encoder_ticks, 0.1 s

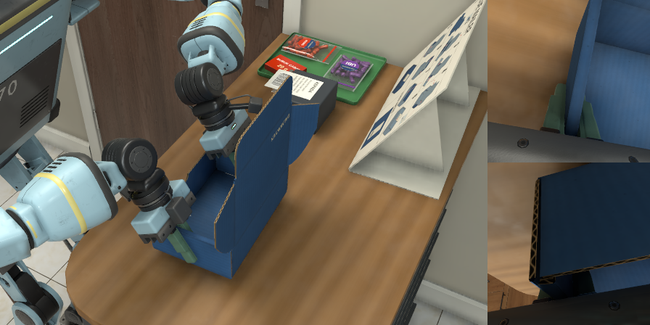R joints 98 32 -87 107 -132 82 -103, 556 -114 51, 51 0 -86, 0 100 0, 9. L joints 107 32 -99 107 -127 75 -97, 552 121 47, 50 0 -87, 0 -100 0, 9. Torso joints 451. Base. Camera 955 -709 923, -33 66 -68, 90 44 0
3163,2414,1056,3265,549,2977,877,9,3267,2416,923,3271,605,2900,939,9,451,0,0,2048

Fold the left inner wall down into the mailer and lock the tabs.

3162,2413,1059,3263,553,2973,877,4,3266,2414,922,3269,601,2900,942,7,451,-1,-2,2049
